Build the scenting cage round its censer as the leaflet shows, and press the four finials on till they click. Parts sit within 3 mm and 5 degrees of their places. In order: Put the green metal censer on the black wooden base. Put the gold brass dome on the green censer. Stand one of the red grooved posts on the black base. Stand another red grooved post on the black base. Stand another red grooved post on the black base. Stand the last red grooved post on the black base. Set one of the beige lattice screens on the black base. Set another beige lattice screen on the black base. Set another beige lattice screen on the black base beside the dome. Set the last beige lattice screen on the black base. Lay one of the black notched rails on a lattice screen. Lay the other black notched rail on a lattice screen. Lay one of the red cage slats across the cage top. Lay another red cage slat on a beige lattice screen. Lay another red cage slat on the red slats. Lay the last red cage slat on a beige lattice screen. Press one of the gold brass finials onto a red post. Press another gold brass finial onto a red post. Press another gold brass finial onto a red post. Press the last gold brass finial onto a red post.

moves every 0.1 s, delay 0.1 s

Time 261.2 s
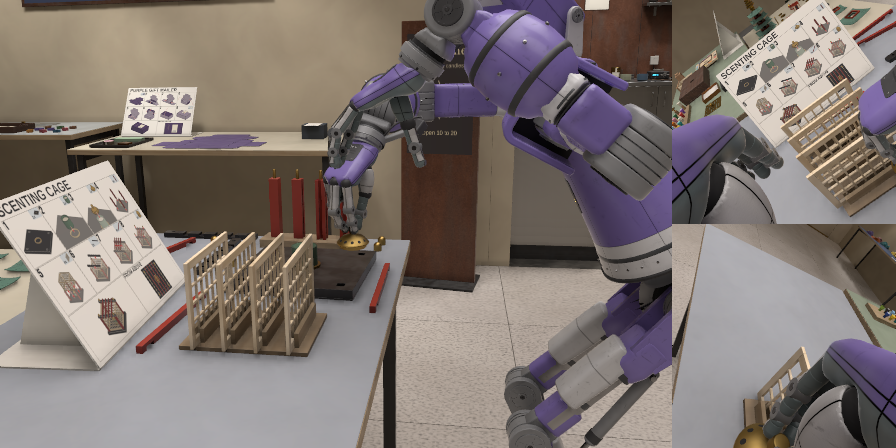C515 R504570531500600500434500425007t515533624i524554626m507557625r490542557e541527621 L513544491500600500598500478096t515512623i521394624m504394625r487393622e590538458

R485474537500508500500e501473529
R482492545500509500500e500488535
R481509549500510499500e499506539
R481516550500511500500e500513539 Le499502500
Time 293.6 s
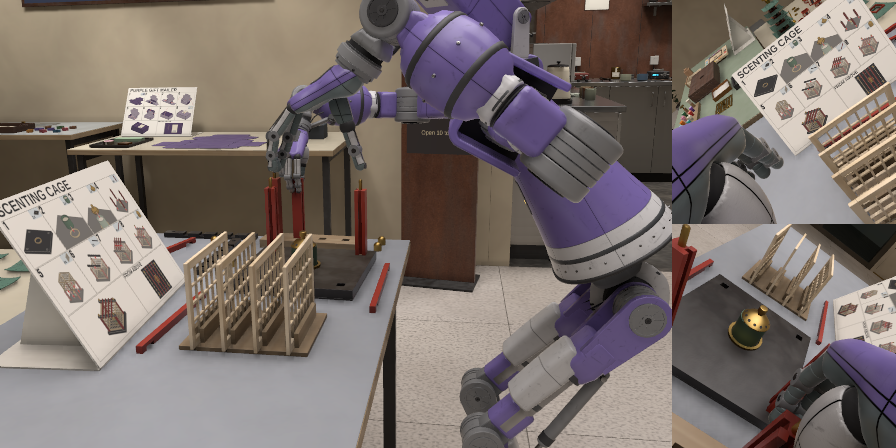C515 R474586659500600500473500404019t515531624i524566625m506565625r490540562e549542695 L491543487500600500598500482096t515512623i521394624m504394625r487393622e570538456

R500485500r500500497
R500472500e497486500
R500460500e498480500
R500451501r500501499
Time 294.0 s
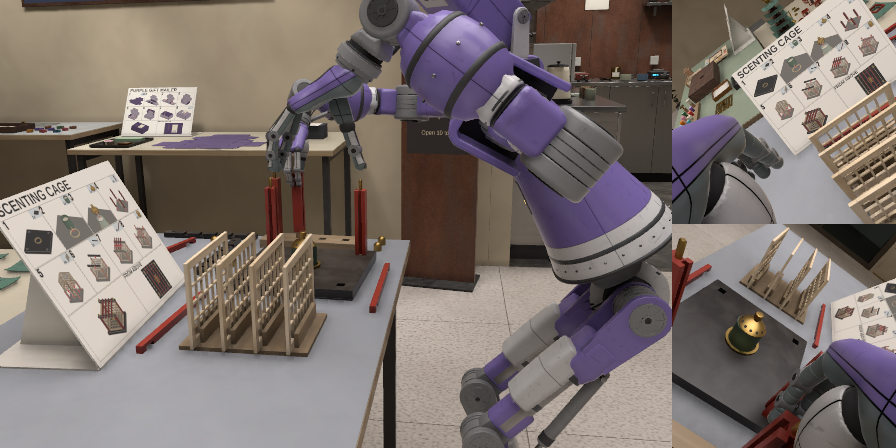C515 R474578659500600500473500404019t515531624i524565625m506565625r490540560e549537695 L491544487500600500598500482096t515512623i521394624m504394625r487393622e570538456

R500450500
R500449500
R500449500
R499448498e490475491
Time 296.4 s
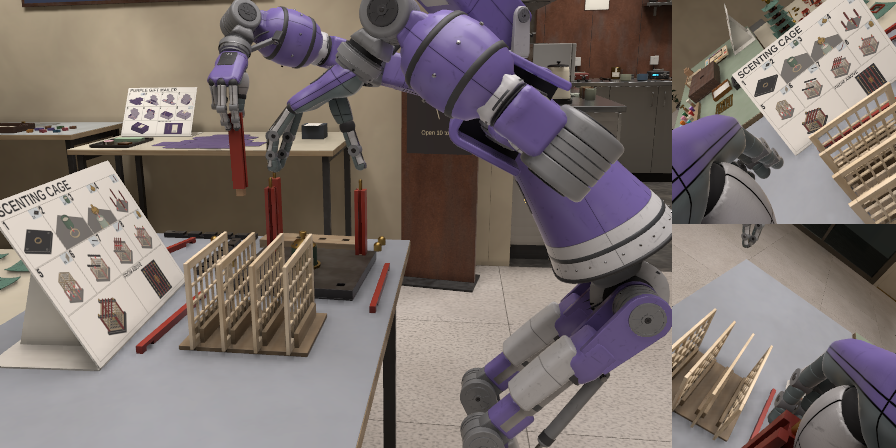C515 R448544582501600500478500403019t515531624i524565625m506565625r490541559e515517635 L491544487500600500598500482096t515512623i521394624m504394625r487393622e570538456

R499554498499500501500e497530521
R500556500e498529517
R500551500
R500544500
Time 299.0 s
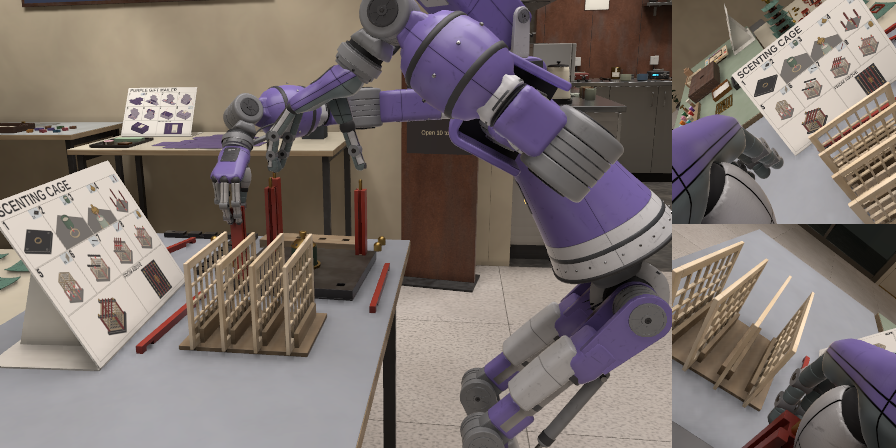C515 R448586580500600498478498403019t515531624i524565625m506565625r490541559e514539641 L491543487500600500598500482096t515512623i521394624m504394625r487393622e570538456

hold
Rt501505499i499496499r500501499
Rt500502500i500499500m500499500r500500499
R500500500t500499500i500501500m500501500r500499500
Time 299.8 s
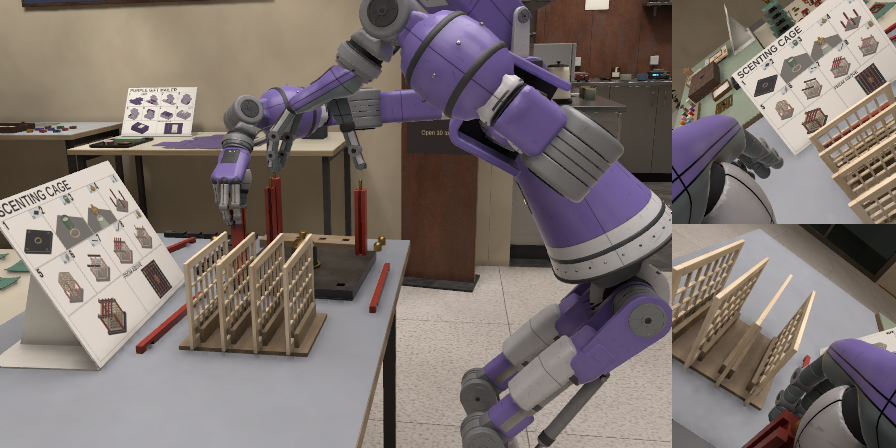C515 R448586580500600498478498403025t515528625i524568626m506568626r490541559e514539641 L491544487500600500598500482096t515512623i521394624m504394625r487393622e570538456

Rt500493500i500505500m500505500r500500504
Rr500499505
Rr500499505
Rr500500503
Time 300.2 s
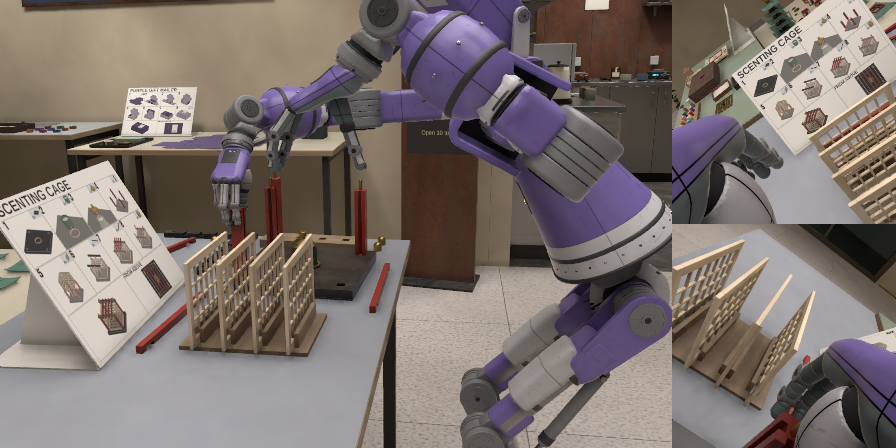C515 R448586580500600498478498403036t515521625i524573626m506573626r490540564e514539641 L491543487500600500598500482096t515512623i521394624m504394625r487393622e570538456

hold
Rr500500501
hold
R500498500
R500491500
R500481500
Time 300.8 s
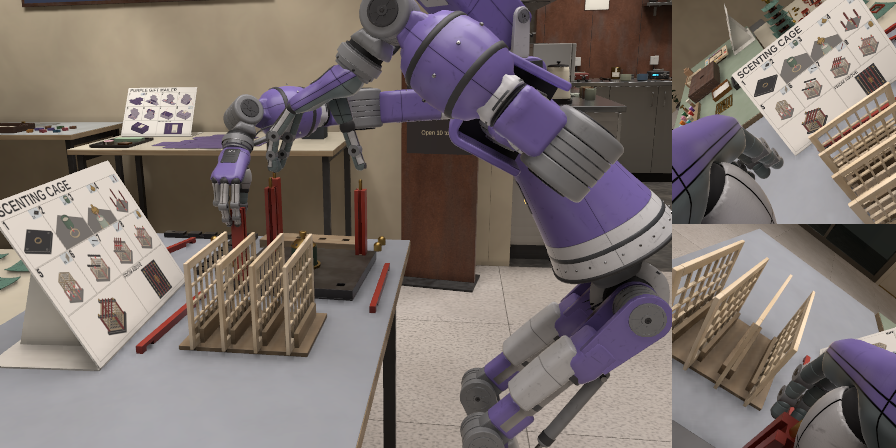C515 R448583580500600498478498403037t515521625i524573626m506573626r490540566e514538641 L491543487500600500598500482096t515512623i521394624m504394625r487393622e570538456

R500469501501500500500
R500458502e500474499
R501454507
R502455516501500500500
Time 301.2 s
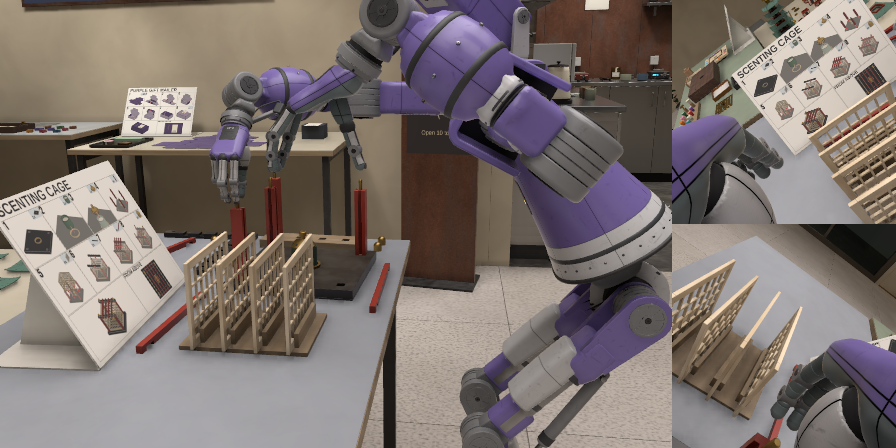C515 R448569581500600499478499403037t515521625i524573626m506573626r490540566e514530642 L491544487500600500598500482096t515512623i521394624m504394625r487393622e570538456

R503462529
R504471540
R506484549500501499500e510492537
R506493552
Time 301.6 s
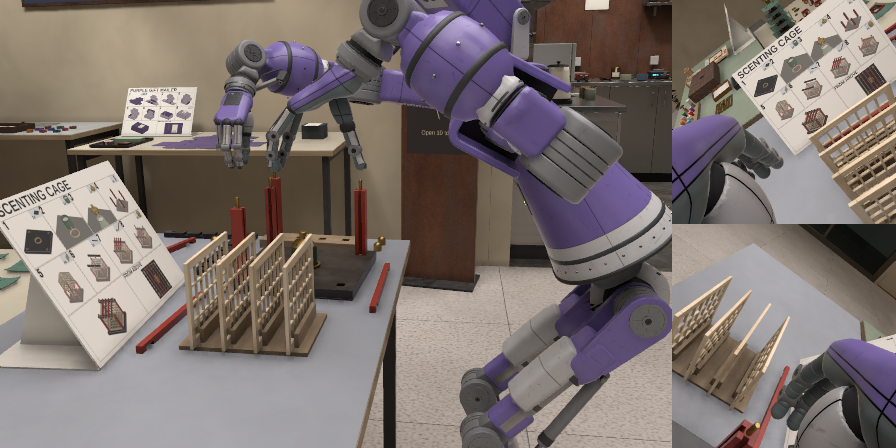C515 R450557596500600500477500403037t515521625i524573626m506573626r490540566e517524652 L491543487500600500598500482096t515512623i521394624m504394625r487393622e570538456

R506498554500501499500
R506500554
R506500554500501500500
R507501554e516502531
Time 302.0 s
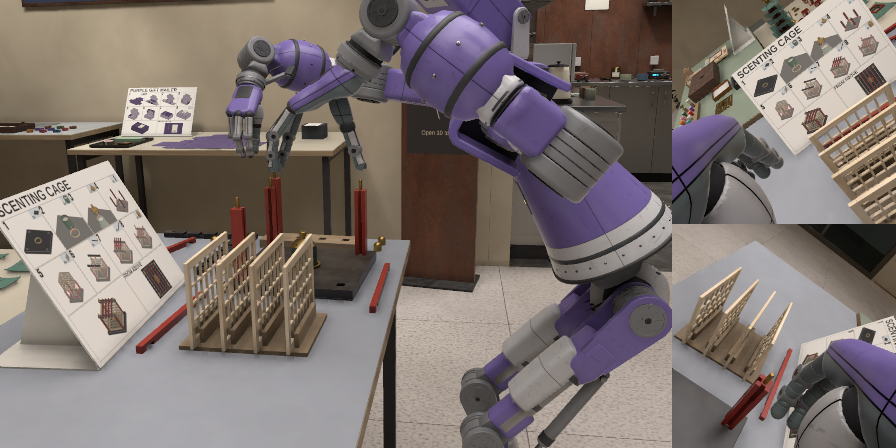C515 R453556618500600500476500403037t515521625i524573626m506573626r490540566e522525666 L491544487500600500598500482096t515512623i521394624m504394625r487393622e570538456

R507500553e516498527
R506500553501501500500
R506500555
R506500553500501499500
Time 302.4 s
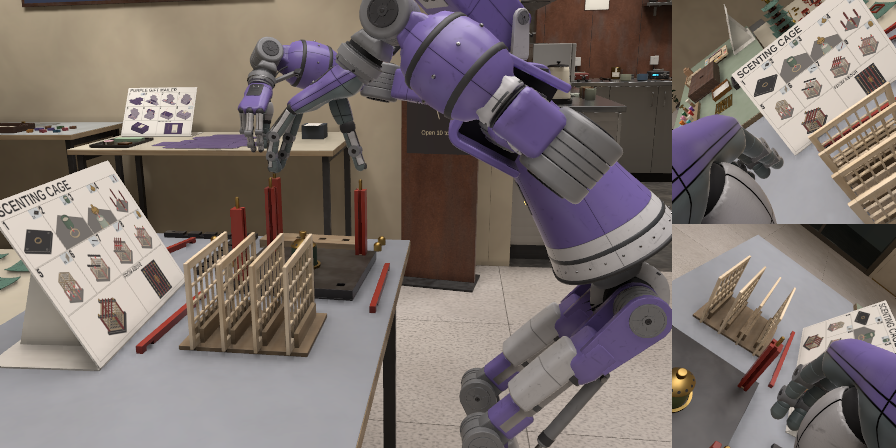C515 R456556640499600500475500403037t515521625i524573626m506573626r490540566e529525676 L491543487500600500598500482096t515512623i521394624m504394625r487393622e570538456

R506504553
R505508548
R504518538
R503528527501501500500e508509510
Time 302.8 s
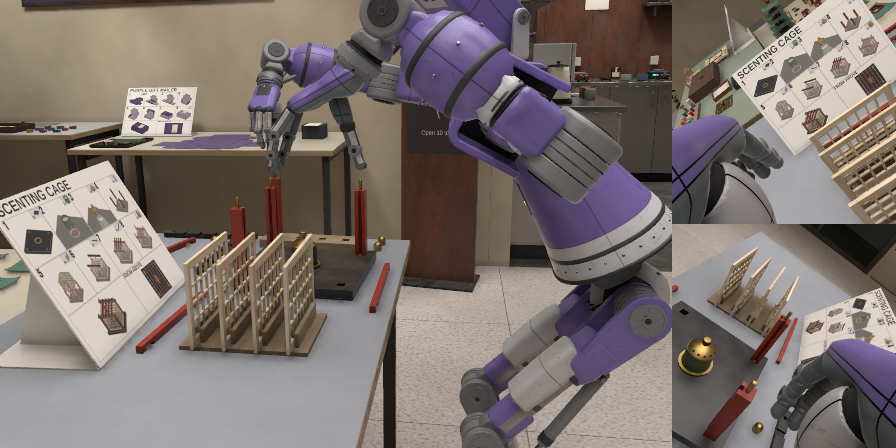C515 R459560659500600499474499403037t515521625i524573626m506573626r490540566e532528681 L491543487500600500598500482096t515512623i521394624m504394625r487393622e570538456

R502530515
R501523506
R500513500500500500500
hold
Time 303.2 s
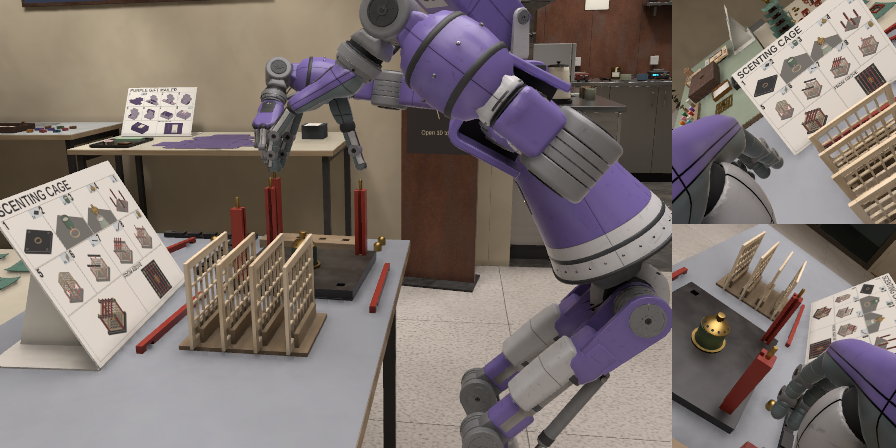C515 R460570663500600500473500404037t515521625i524573626m506573626r490540566e534532683 L491544487500600500598500482096t515512623i521394624m504394625r487393622e570538456

hold
hold
R500509500
R500519500
R501528500
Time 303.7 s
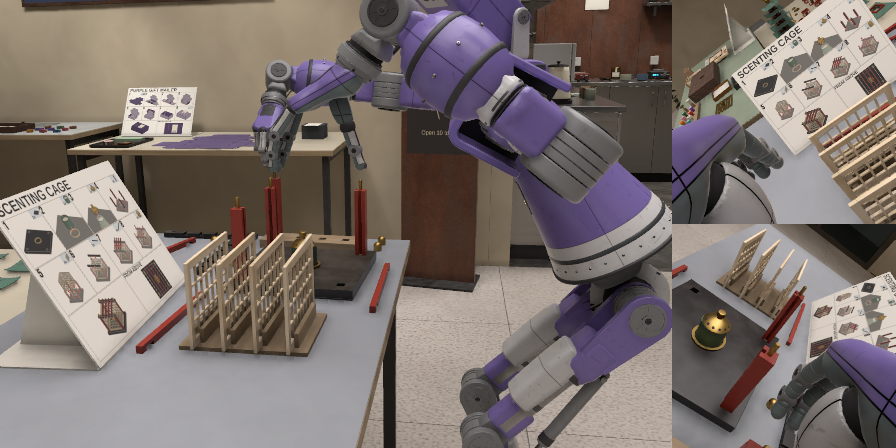C515 R460575663500600500473500404037t515521625i524573626m506573626r490540566e535533684 L491544487500600500598500482096t515512623i521394624m504394625r487393622e570538456

R500529500
R500528500
R500523499t500504500i500496500m500496500
R500514499t500506500i500494500m500494500
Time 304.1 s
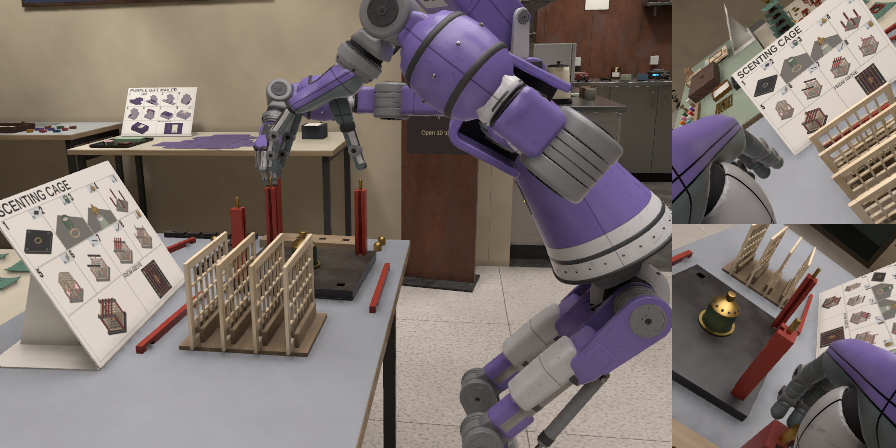C515 R460584663500600500473500404035t515522625i524572626m506572626r490540566e535539684 L491543487500600500598500482096t515512623i521394624m504394625r487393622e570538456

R500506500t500506500i500494500m500494500
Rt500506500i499494500m500494500
Rt500505500i499494500m500494500
Rt500505500i500494500m500494500
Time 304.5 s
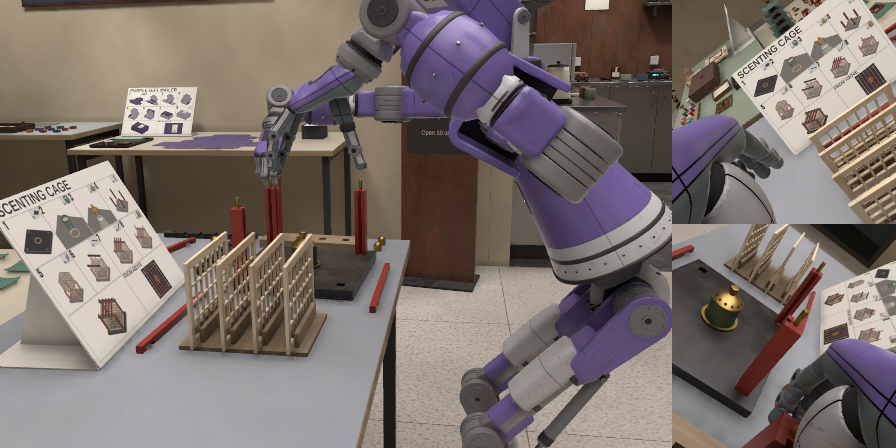C515 R460586663500600500473500404021t515528625i524564626m506564626r490540566e535540684 L491543487500600500598500482096t515512623i521394624m504394625r487393622e570538456

Rt500503499i500498499m500498499
Rt500509497i500497498m500497498r500500498
Rr500500497
Rt501509497i499496499m500496498r500500497
Rt501508498r500500497
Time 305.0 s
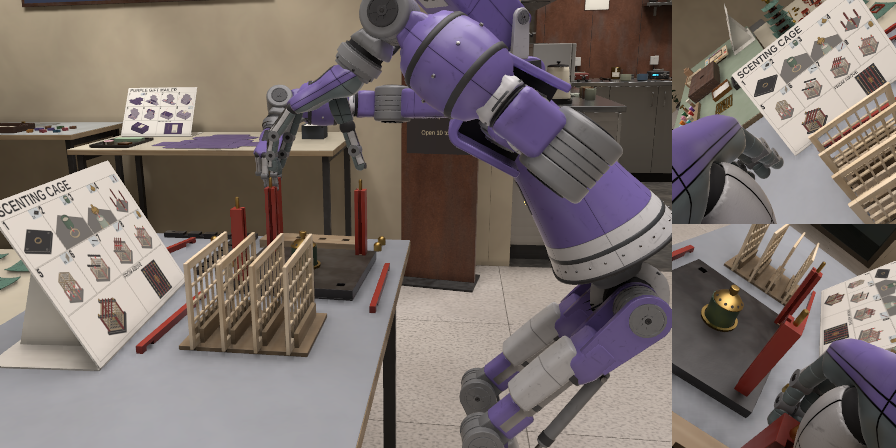C515 R460586663500600500473500404019t515529624i524564625m506564626r490540563e535540684 L491543487500600500598500482096t515512623i521394624m504394625r487393622e570538456

R500498500r500500497
R500489500
R500478500r500501498
R500464500e500480500
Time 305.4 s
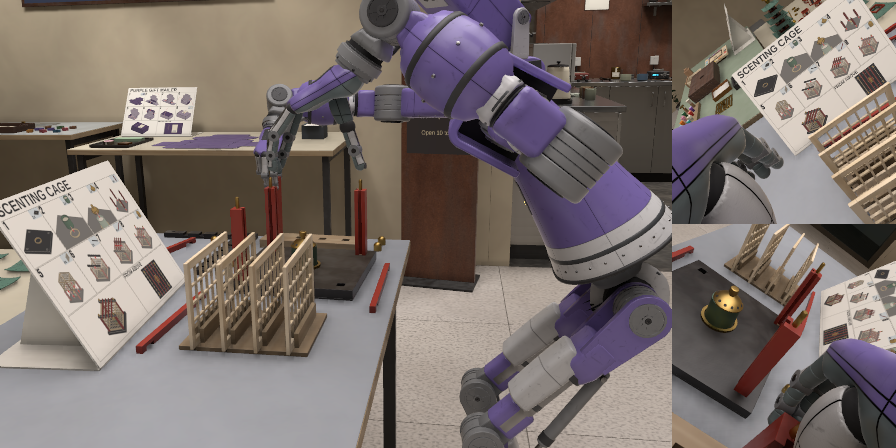C515 R460583663500600500473500404019t515529624i524564625m506563625r490540560e535538684 L491543487500600500598500482096t515512623i521394624m504394625r487393622e570538456

R500453500
R500448500r500501499
R500446499
R500447499
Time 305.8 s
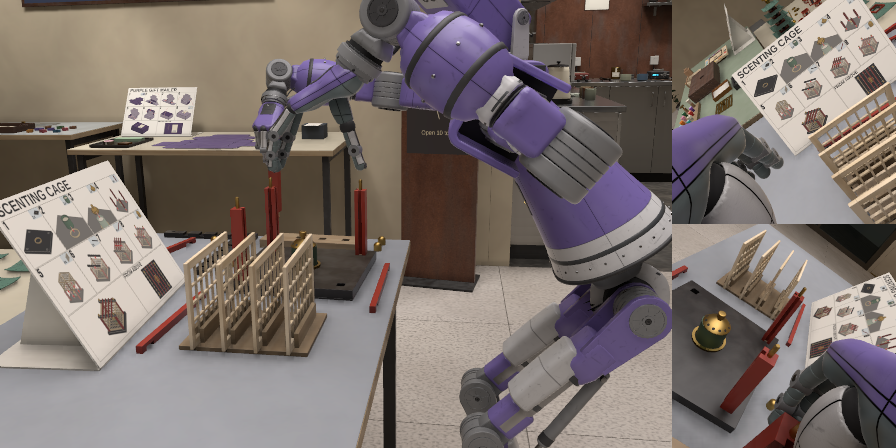C515 R460562663500600500473500404019t515529624i524564625m506563625r490542559e534528682 L491543487500600500598500482096t515512623i521394624m504394625r487393622e570538456

R500446498
R503448495
R505450489e497471487
R509455479e501475493
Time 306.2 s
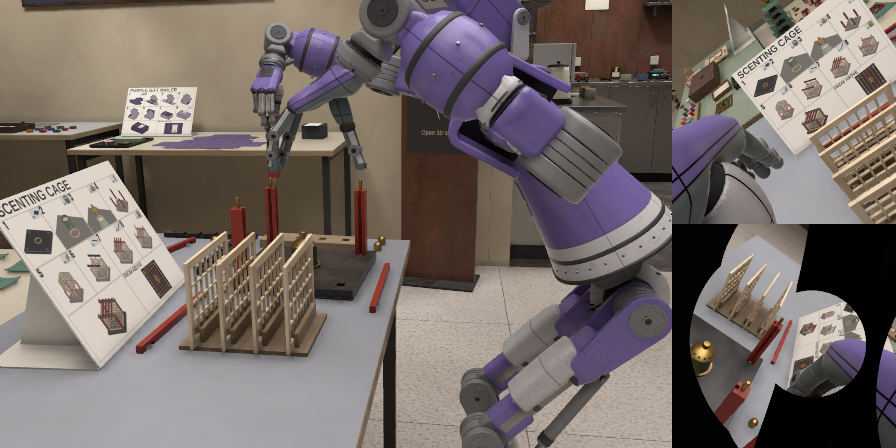C515 R461542661500600500473500404019t515529624i524564625m506563625r490542559e531517677 L491543487500600500598500482096t515512623i521394624m504394625r487393622e570538456

R513460469e507481500
R518471459
R522482453
R524491448499499500500
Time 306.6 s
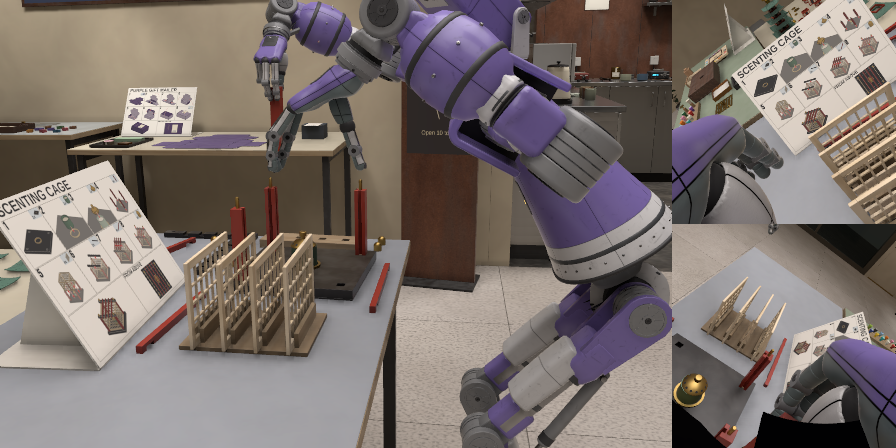C515 R466528648500600501473501404019t515529624i524564625m506563625r490542559e534512679 L491544487500600500598500482096t515512623i521394624m504394625r487393622e570538456

R524496447
R523500447e503500503
R523500447e499497498
R523500447499499499500e497495494
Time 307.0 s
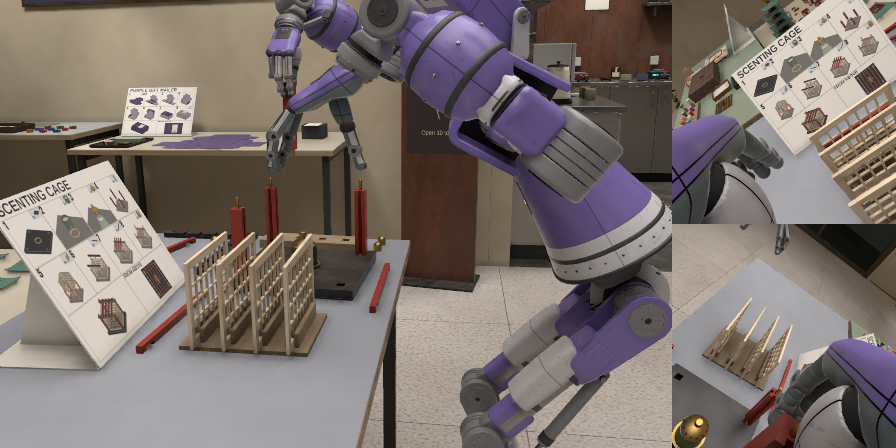C515 R476526623500600501474501403019t515529624i524564625m506563625r490542559e535512680 L491544487500600500598500482096t515512623i521394624m504394625r487393622e570538456

R524500445e496492491
R524501446
R524501446
R523500448
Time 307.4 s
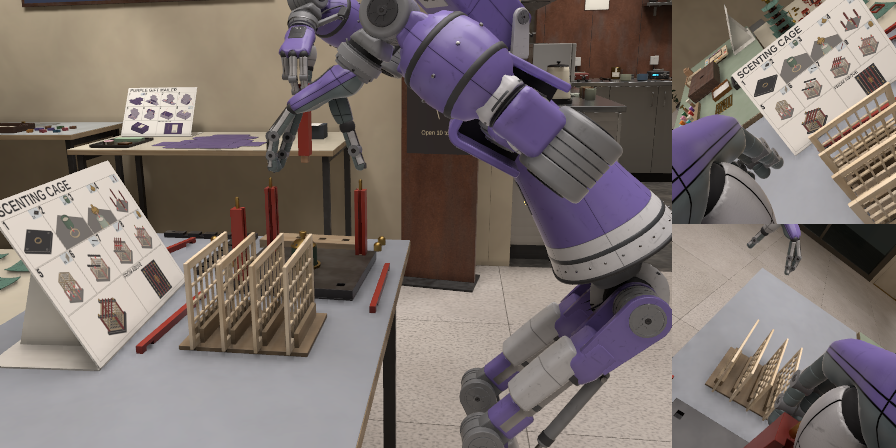C515 R484527604500600500475501403019t515529624i524564625m506563625r490542559e533508675 L491543487500600500598500482096t515512623i521394624m504394625r487393622e570538456

R523501447500499501500
R524507447e490490477
R523515449499499500500e490493478
R519527457e490500482
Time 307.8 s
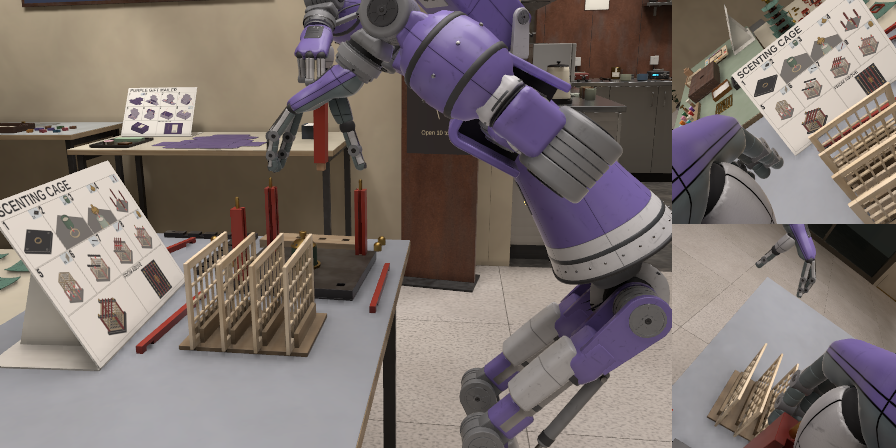C515 R493529582500600501476501403019t515529624i524564625m506563625r490542559e528505666 L491544487500600500598500482096t515512623i521394624m504394625r487393622e570538456

R515538466e489509486
R510549477500500500500e490515492
R506554487e492519498
R502557494e493524503
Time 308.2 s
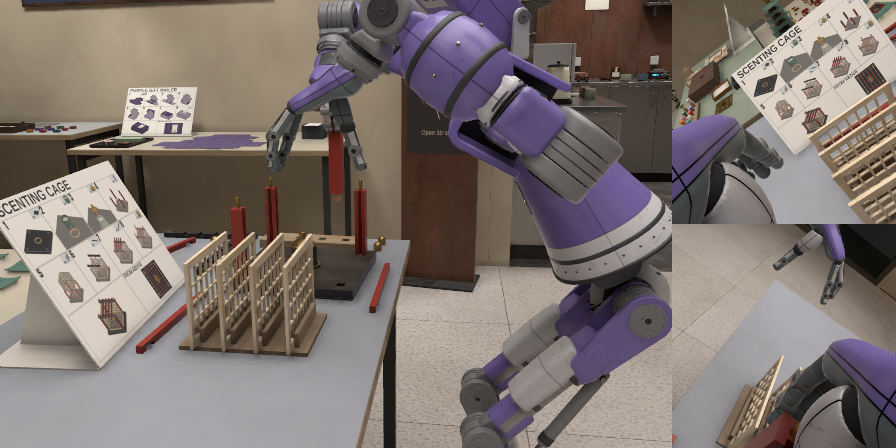C515 R499548568500600501476501403019t515529624i524564625m506563625r490542559e524510662 L491544487500600500598500482096t515512623i521394624m504394625r487393622e570538456

R501557499e494525504
R500556500e495525505
R500554501e495525502
R500541500
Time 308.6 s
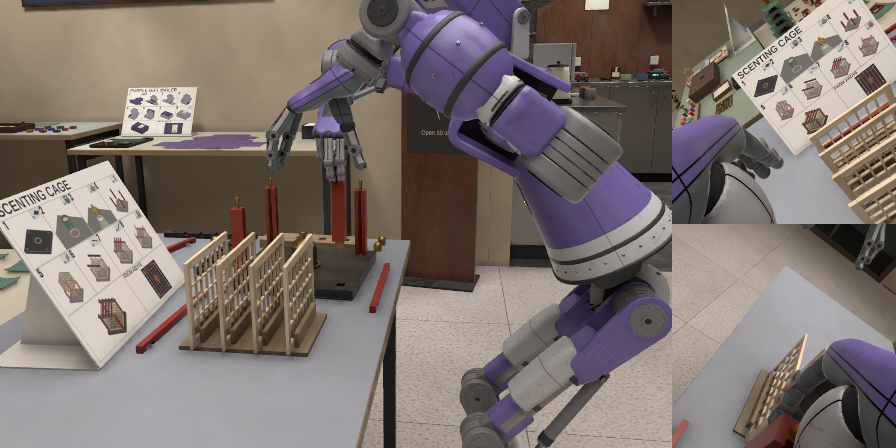C515 R499568568500600501476501403019t515529624i524564625m506563625r490542559e522520663 L491543487500600500598500482096t515512623i521394624m504394625r487393622e570538456

R500529500
R500516500
hold
hold
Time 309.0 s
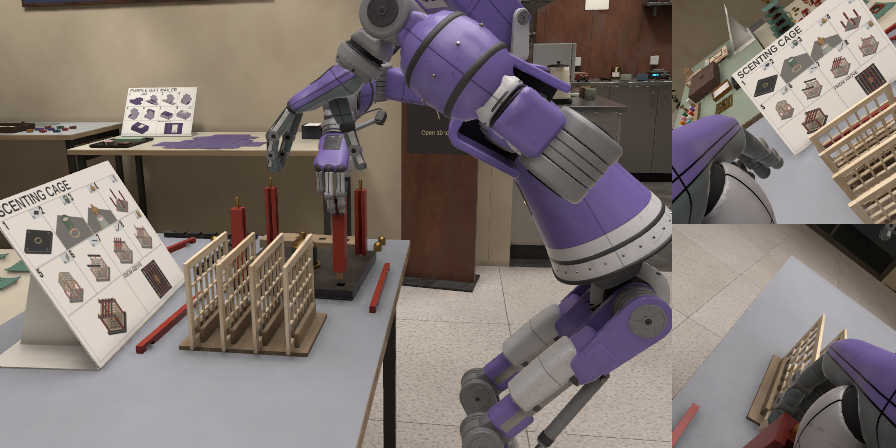C515 R499579568500600500476500403019t515529624i524564625m506563625r490542559e521524663 L491543487500600500598500482096t515512623i521394624m504394625r487393622e570538456

hold
R501503500500499501500
R502506500
hold
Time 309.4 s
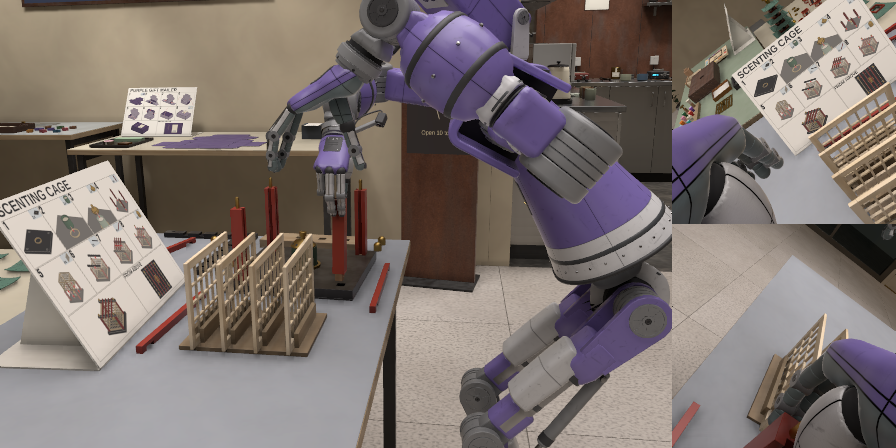C515 R499581568499600501477500403019t515529624i524564625m506563625r490542559e521525663 L491543487500600500598500482096t515512623i521394624m504394625r487393622e570538456

hold
hold
R500500499
R500501498
R500503499
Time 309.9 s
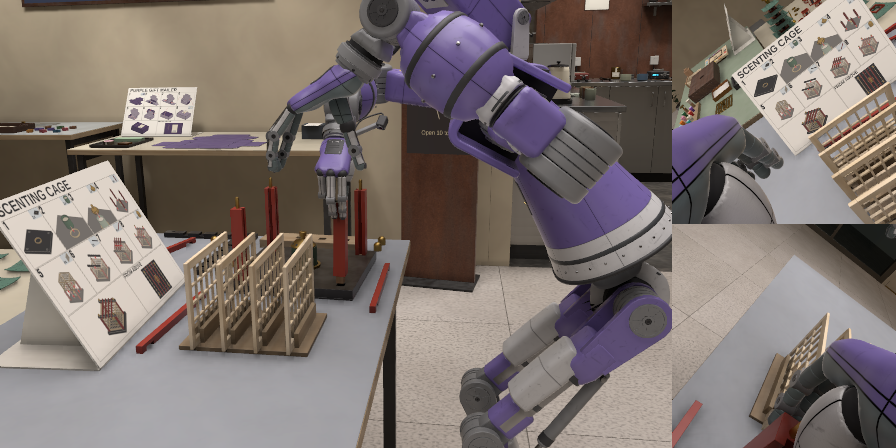C515 R499581568499600500477500403019t515529624i524564625m506563625r490542559e521525663 L491543487500600500598500482096t515512623i521394624m504394625r487393622e570538456

R500506500
R500508500
R500508500
R500507500
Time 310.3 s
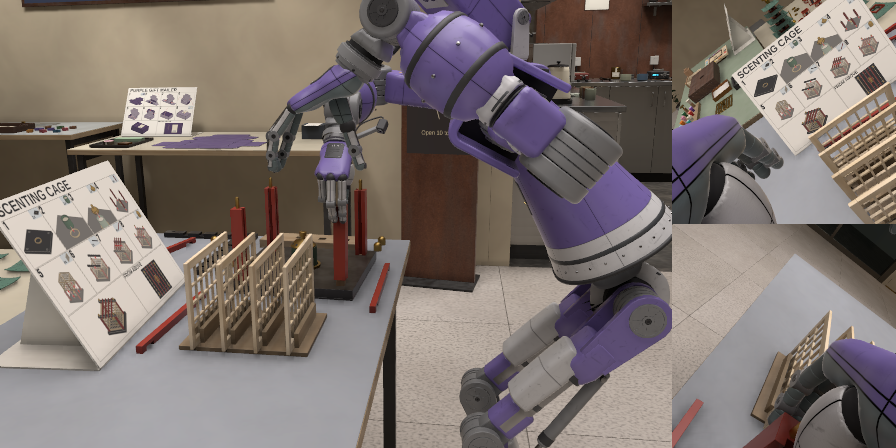C515 R499583567499600500477500403019t515529624i524564625m506563625r490542559e521527663 L491543487500600500598500482096t515512623i521394624m504394625r487393622e570538456

R500507500
R500505500
hold
hold
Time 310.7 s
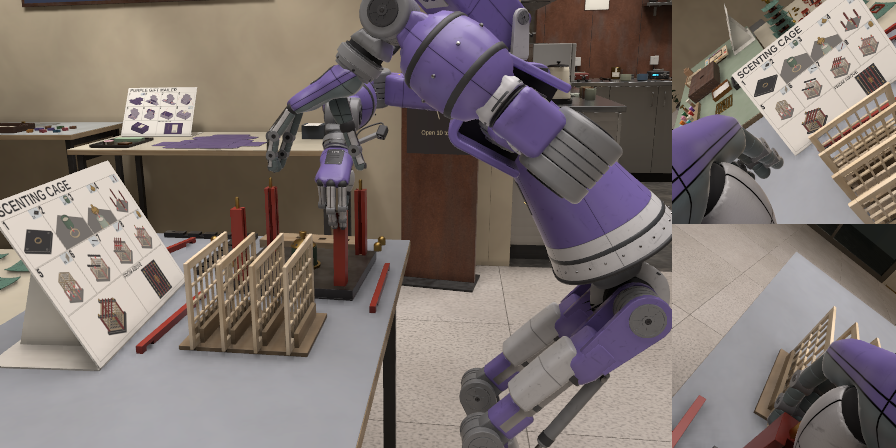C515 R499586567499600500477500403019t515529624i524563625m507563625r490542559e520528663 L491543487500600500598500482096t515512623i521394624m504394625r487393622e570538456

Rt500506499m500497499
Rt500502500i500499500m500499500
Rt500499500i500501500m500501500
Rt500499500i500502500m500502500
Rt500498500i500502500m500502500
Rt500498500i500503500m500503500
Rt500495500i500506500m500506500r500500501
Rt500494500i500507500m500507500r500499504
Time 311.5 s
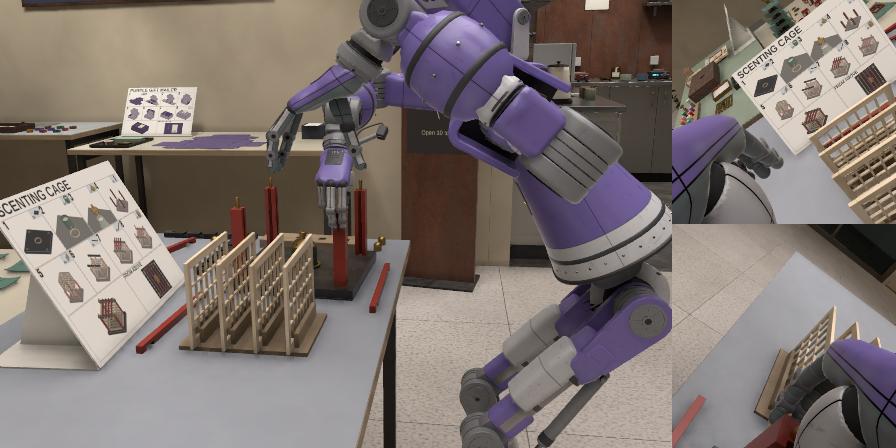C515 R499586567499600500477500403031t515524625i524570626m507569625r490542559e520528663 L491543487500600500598500482096t515512623i521394624m504394625r487393622e570538456

Rr500499505
Ri500502500r500499505
hold
Rr500500502
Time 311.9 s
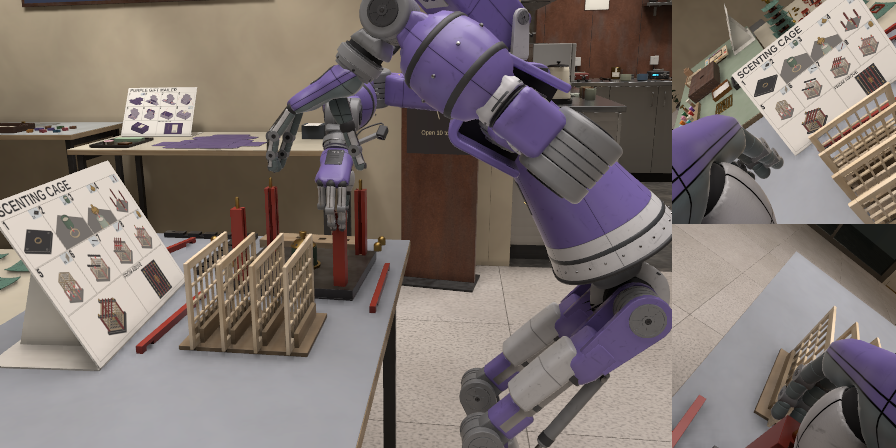C515 R499586567499600500477500403037t515521625i524573626m507573626r490541565e520528663 L491543487500600500598500482096t515512623i521394624m504394625r487393622e570538456

Rr500500501
hold
R500499500
R500493500
R500486500e501491500
R500478500e502486501
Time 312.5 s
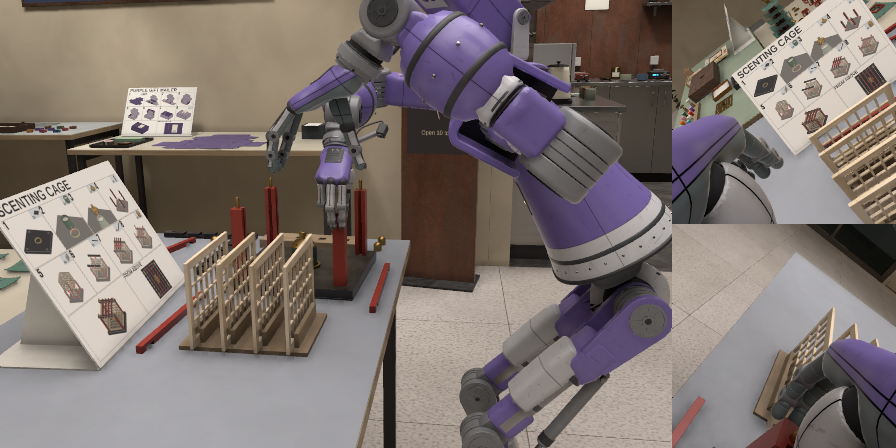C515 R499582567499600501477500403037t515520625i524573626m507573626r490541566e521526663 L491543487500600500598500482096t515512623i521394624m504394625r487393622e570538456

R500473500500500499500e502485501
R500470500e503485501
R500472500e502487499
R500476500e502488499
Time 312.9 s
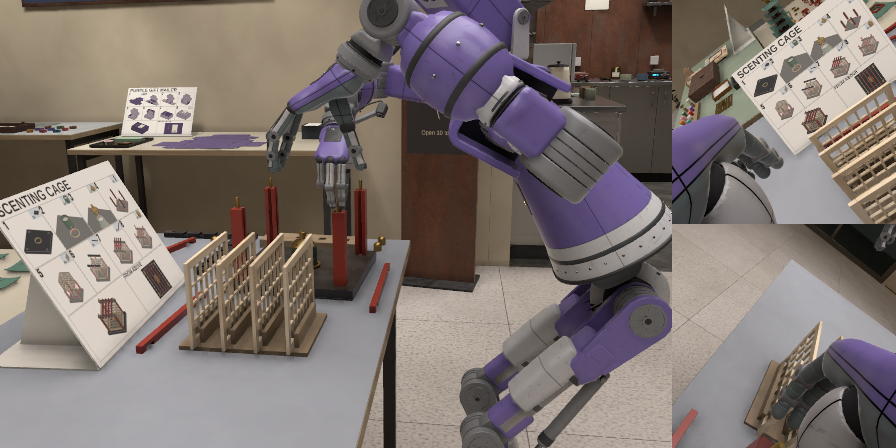C515 R499570567500600500477500403037t515520625i524573626m507573626r490541566e522520663 L491543487500600500598500482096t515512623i521394624m504394625r487393622e570538456

R500483500e502490500
R499491500
hold
hold
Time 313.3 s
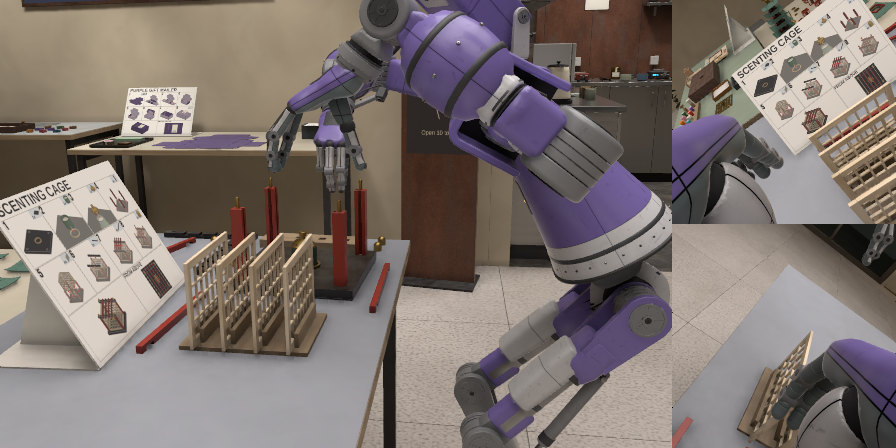C515 R499567567500600500477500403037t515520625i524573626m507573626r490541566e522518663 L491544487500600500598500482096t515512623i521394624m504394625r487393622e570538456

hold
B499502500
B497506500
B494513500
B490520500
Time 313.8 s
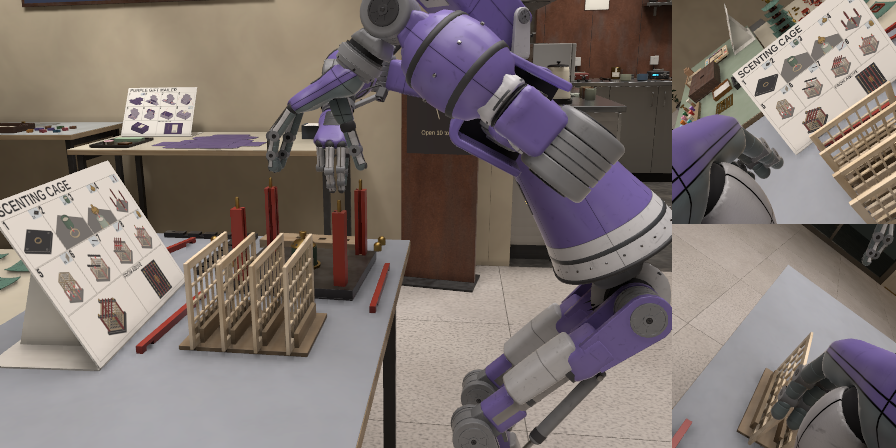C515 R500567564500600500477500403037t515520625i524573626m507573626r490541566e523518660 L492543484500600500598500482096t515512623i521394624m504394625r487393622e571538454

B487526500
B485531500
B484534500
R500500500 B483536500
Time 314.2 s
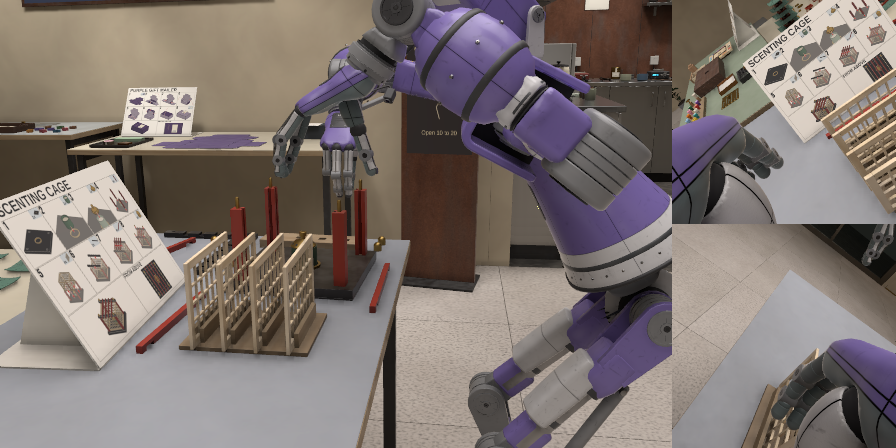C515 R504567552500600500477500403037t515520625i524573626m507573626r490541566e526518648 L496543472500600500598500482096t515512623i521394624m504394625r487393622e574538441

B483536500
B484534500
B485532500
B486528500
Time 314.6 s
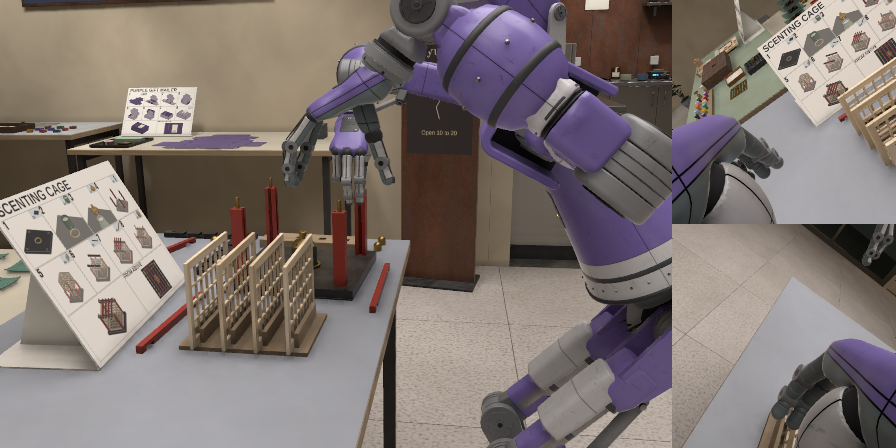C515 R508567537500600500477500403037t515520625i524573626m507573626r490541566e530518632 L500543456500600500598500482096t515512623i521394624m504394625r487393622e578538426

B489523501
B492517501
B496510500
hold
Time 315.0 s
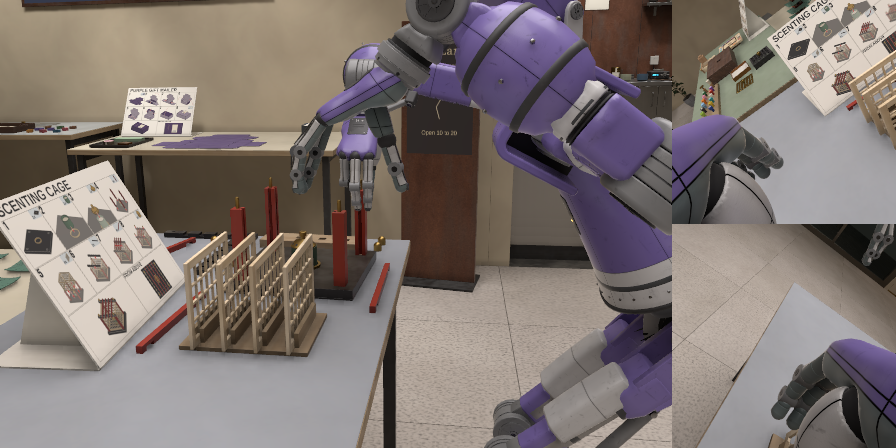C515 R510567528500600501477501403037t515520625i524573626m507573626r490541566e532518624 L502544448500600500598500482096t515512623i521394624m504394625r487393622e581538418

hold
hold
hold
hold
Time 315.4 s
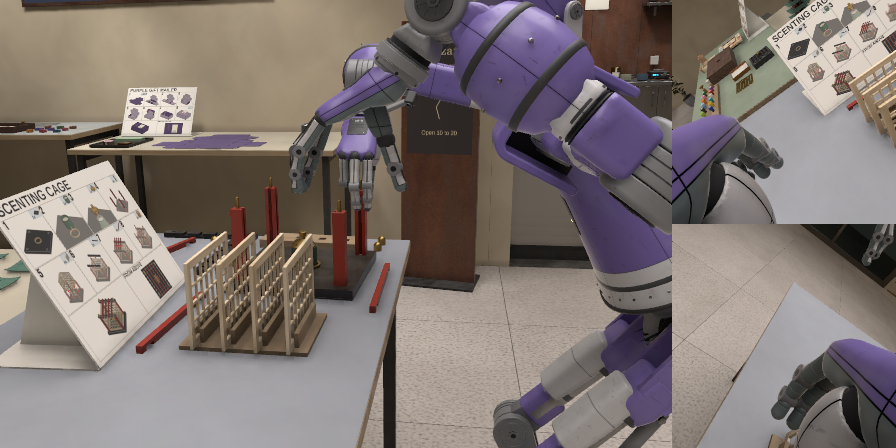C515 R510567529500600500477500403037t515520625i524573626m507573626r490541566e532518624 L502543448500600500598500482096t515512623i521394624m504394625r487393622e580538418

hold
hold
R496499500500504500500t500503500i500497500m500497500
R490498499500508500500t500506500i500494500m500494500
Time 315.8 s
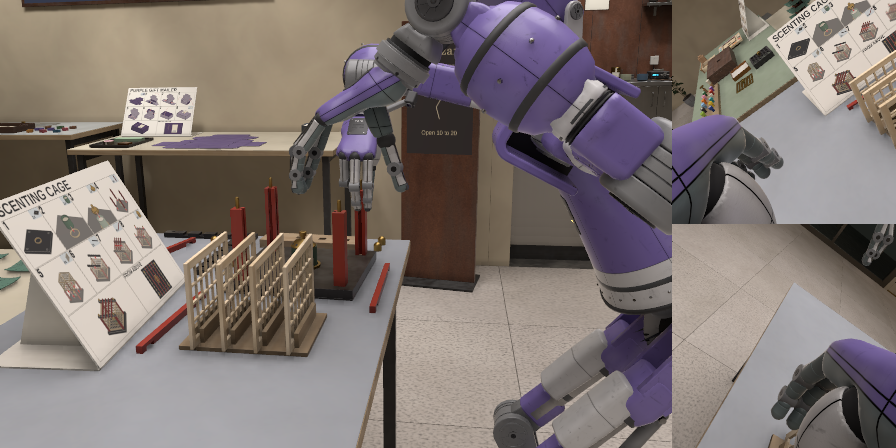C515 R509567529500600500475500403036t515521625i524572626m507572626r490541566e532517624 L502543448500600500598500482096t515512623i521394624m504394625r487393622e581538418

R484497498500512500500t500506500
R479496498500516500500t500504499i500498499m500498499
R477496498500519500500t500507498i500496499m500497499r500500498
R476495497500520500500t500502500i500499500m500499500r500500501
